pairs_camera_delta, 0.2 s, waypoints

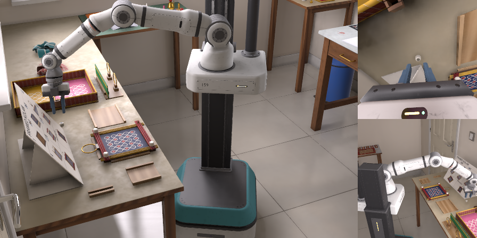R -529 -37 1950, 5 95 30, 99 -8 8, 32. Base. Camera 1037, -2 -86 -52

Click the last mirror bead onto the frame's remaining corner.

position x=+1 y=+3 z=+1
